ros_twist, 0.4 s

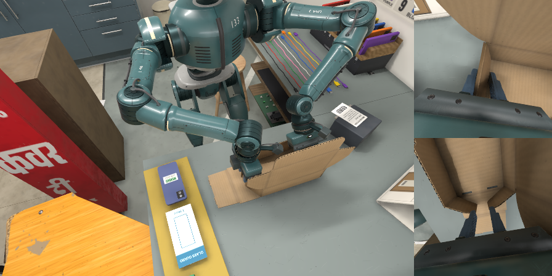R 523 -80 70, 1 0 -100, 100 -6 1, 30. L 554 157 38, 58 8 -81, -7 -99 -16, 28. Base. Camera 801 -260 724, -57 15 -81, 34 94 -7

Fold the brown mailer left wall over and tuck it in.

right_twist: {linear: {x: 0.000, y: 0.000, z: 0.000}, angular: {x: 0.00, y: 0.00, z: 0.00}}
right_gripper: {position: 0.030}
left_twist: {linear: {x: 0.001, y: -0.001, z: 0.000}, angular: {x: 0.02, y: 0.00, z: 0.00}}
left_gripper: {position: 0.017}
cmd_vel: {linear: {x: 0.000, y: 0.000}, angular: {z: 0.000}}
